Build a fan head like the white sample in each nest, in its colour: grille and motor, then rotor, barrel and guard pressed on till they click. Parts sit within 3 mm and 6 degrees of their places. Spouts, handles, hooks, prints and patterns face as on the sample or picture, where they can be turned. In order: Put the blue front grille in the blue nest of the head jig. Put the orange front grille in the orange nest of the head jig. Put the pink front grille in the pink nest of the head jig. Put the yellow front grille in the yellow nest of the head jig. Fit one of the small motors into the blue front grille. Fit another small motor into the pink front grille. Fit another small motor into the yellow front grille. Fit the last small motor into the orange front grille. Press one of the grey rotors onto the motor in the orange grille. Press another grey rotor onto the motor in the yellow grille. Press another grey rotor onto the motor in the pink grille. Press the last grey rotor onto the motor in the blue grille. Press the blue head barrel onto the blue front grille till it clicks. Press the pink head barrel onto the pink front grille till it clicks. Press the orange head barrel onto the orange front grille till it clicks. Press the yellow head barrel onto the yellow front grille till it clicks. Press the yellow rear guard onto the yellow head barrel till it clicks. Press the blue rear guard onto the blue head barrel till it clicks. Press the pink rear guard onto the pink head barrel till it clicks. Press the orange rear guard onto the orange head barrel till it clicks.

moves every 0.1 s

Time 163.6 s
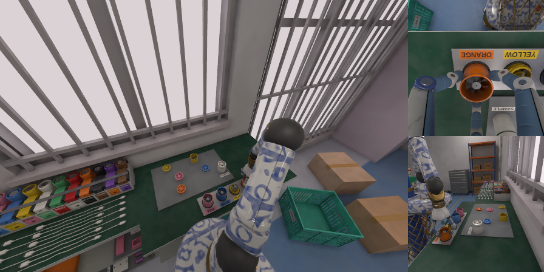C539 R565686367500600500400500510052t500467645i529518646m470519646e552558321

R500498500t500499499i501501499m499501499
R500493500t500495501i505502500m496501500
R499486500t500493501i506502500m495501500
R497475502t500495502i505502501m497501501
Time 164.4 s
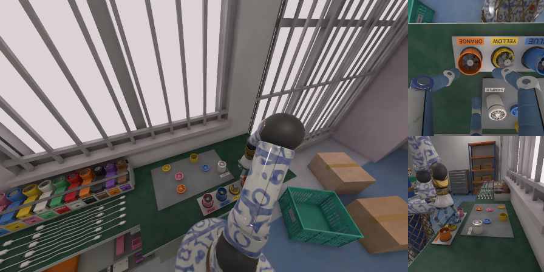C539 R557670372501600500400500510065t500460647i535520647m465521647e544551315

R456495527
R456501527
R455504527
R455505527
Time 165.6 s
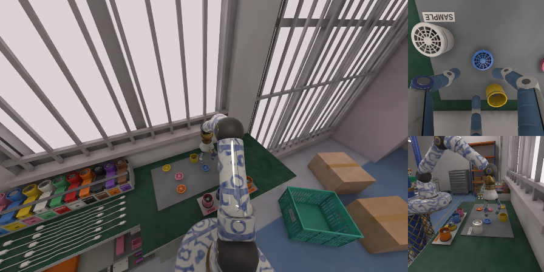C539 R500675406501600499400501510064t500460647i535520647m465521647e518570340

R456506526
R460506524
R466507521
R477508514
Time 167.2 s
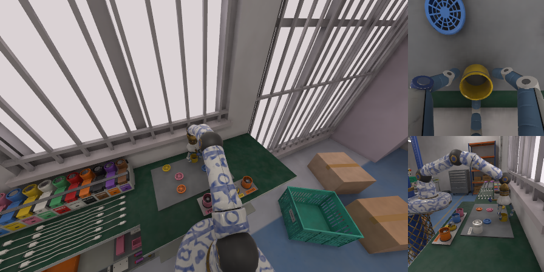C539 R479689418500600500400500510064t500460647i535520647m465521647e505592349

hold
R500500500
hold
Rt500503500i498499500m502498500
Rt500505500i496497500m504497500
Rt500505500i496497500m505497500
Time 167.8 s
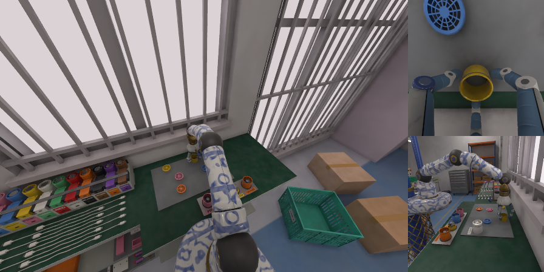C539 R479689418500600500400500510059t500463647i533519647m467519647e505592349

Rt500505500i496497500m505497500
Rt500505500i495498500m505497500
Rt500505500i495498500m505497500
Rt500503499i496498499m504498499
Rt500509497i489493496m512493496
Rt500514495i482489493m519489492
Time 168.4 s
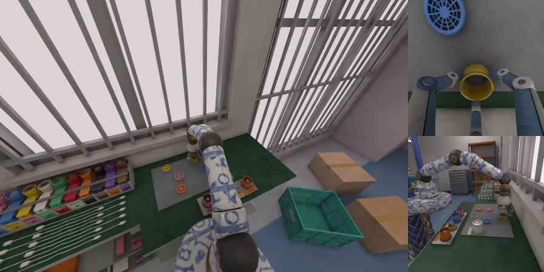C539 R479689418500600500400500510051t500467647i530517647m471517647e505592349

Rt500516494i480488492m521488491
R500499499i481489492
R502494498t500515495m519488492
R506489495
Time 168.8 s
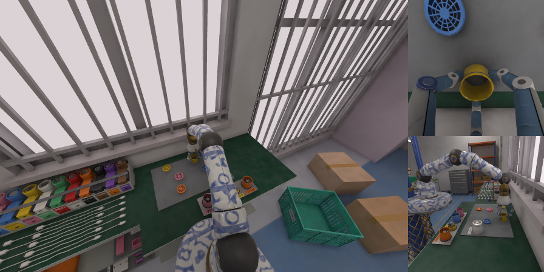C539 R479689418500600500400500510049t500468646i529516646m472517646e505591349

R515487486
R524486478
R532487470
R536489466
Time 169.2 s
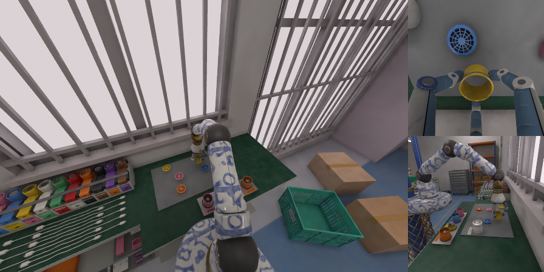C539 R489683409500600501400500510049t500468646i529516646m472517647e512577344

R538491465
R538492464
R538493464
R538493464
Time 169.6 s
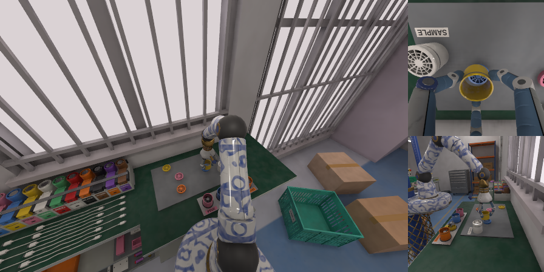C539 R505680394500600501400500510049t500468646i529516646m472517647e521563335

R539493464
R538493465
R538493465
R538493465
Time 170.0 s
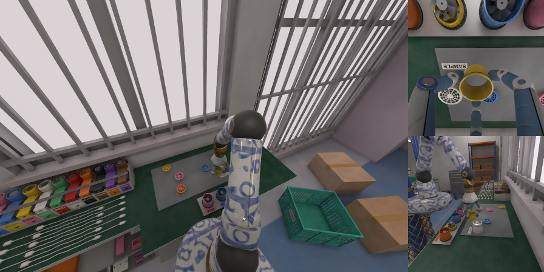C539 R522677379500600501400500510049t500468646i529516646m472517647e529554324

R539493464
R537493465
R534494468
R530496472
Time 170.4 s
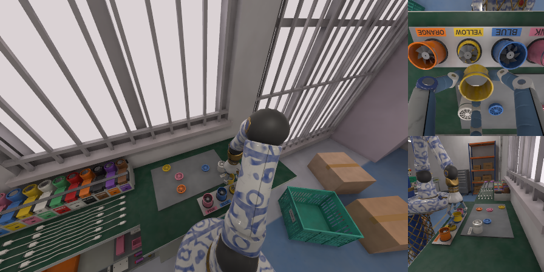C539 R537674364500600501400500510049t500468646i529516646m472517647e536547314

R522501480
R514504488
R507503495
R502501498
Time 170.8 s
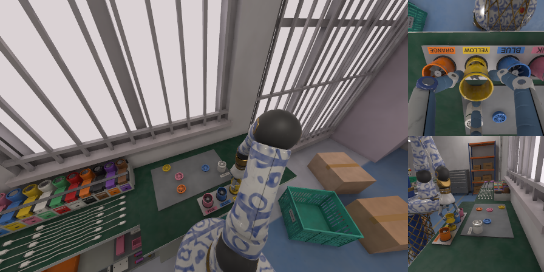C539 R544675358500600500400500510049t500468646i529516646m472517647e539546311

hold
hold
R499507501
R499514501
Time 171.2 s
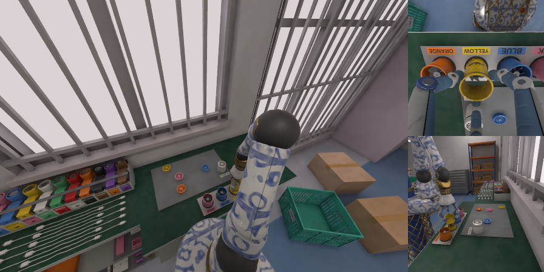C539 R544676358500600500400500510049t500468646i529516646m472517647e539547312

R500516500
R500514500
R500511499
R500509500
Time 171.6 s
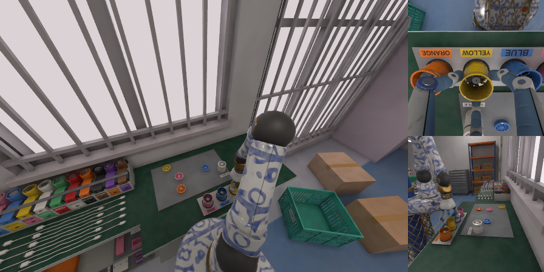C539 R544683358500600500400500510049t500468646i529516646m472517647e540550316

R500507500
R500504500
R500502500
hold
hold
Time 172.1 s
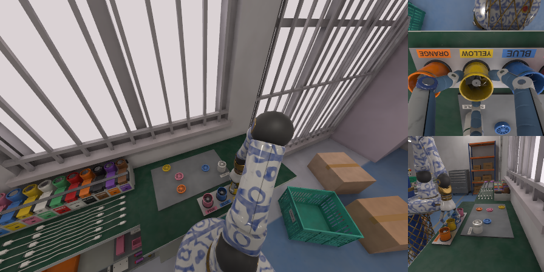C539 R544684358500600500400500510049t500468646i529516646m472517646e541551318

R500503500t500519493i476487489m525484488
R500505500t500533483i460478474m540475472
R500508500t500544473i451472457m549470455
R500510499t500544472i451472457m550470454
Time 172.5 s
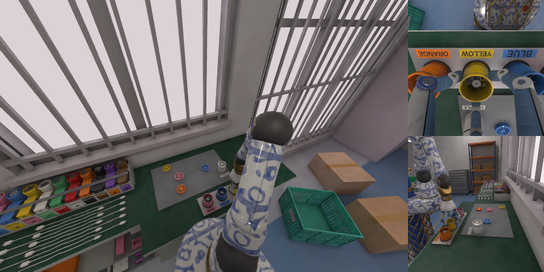C539 R544685358500600500400500510047t500469646i527516645m472516646e541552319

R500511500i452472458
R500512500m550471456
R500511500
R500512500
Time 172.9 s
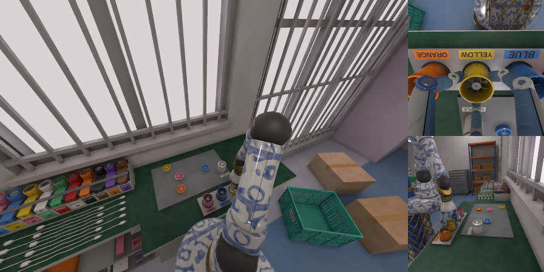C539 R544687358501600501400500510047t500470645i527517644m472517645e541553320

hold
hold
R499506500t500524490i471482485m531482484
R499501500t500500501i499500501m501500501
R500500500t500499500i500500501m500500501
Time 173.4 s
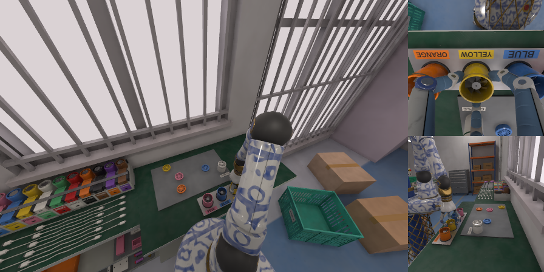C539 R544686358500600500401500510049t500468645i528517645m472517646e541552319

R500500500t500499500i500501500m499501500
Rt500499499i500500499
R500498500t500499499i501501499m499501499
R500492500t500495500i504502500m496502500
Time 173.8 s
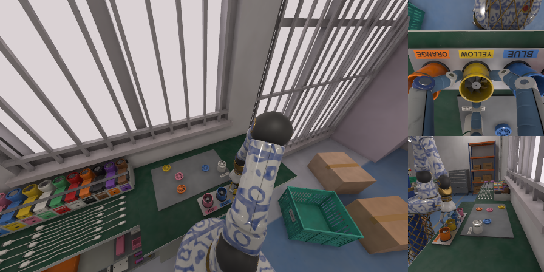C539 R544685358500600500400500510054t500465645i530518645m469519646e541552319

R499485500t500493501i505503501m495502500
R497474501t500495501i504502501
R491466504t500498501
R476469509
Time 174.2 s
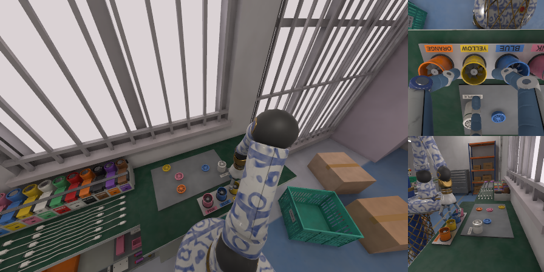C539 R541674359500600500400500510064t500460646i534520646m465520646e538547312

R460478514
R451489518m500500501
R448497519
R447503519
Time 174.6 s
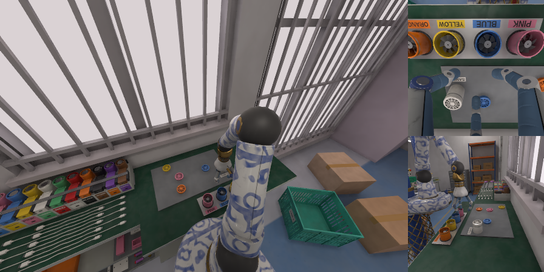C539 R520670366501600500400501510064t500460646i534520646m465521647e529546313

R448506519
R449507519
R449508518
R448508518
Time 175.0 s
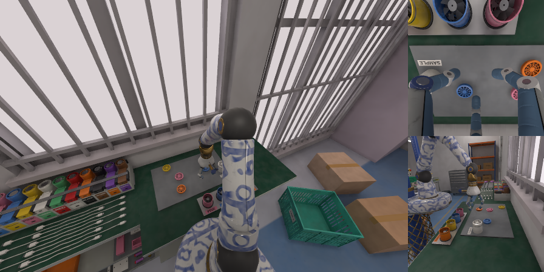C539 R498673374501600499400501510064t500460646i534520646m465521647e520551321

R448508518
R449508519
R449508519
R449508518
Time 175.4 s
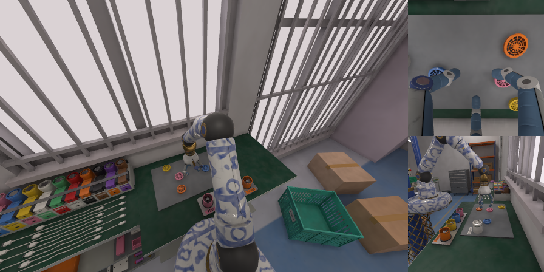C539 R476676382501600499400501510064t500460646i534520646m465521647e508559329

R448508518
R448508519
R449508519
R449508518
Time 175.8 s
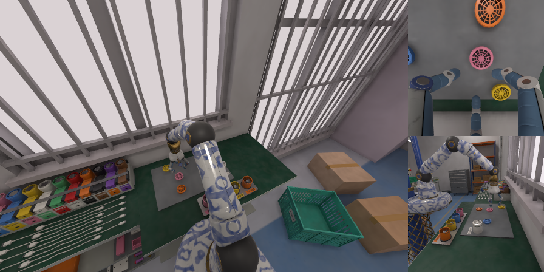C539 R453679390501600499400501510064t500460646i534520646m465521647e495571336

R450507518
R454507517
R460507515
R472509511
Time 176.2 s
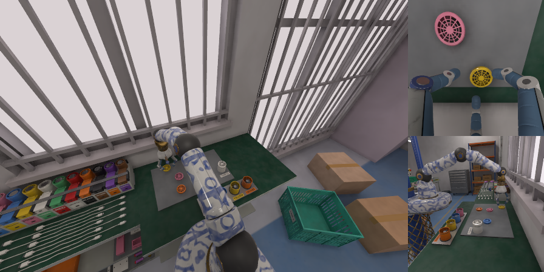C539 R434683396501600499400501510064t500460646i534520646m465521647e483586339

R484509506
R494506503
hold
hold
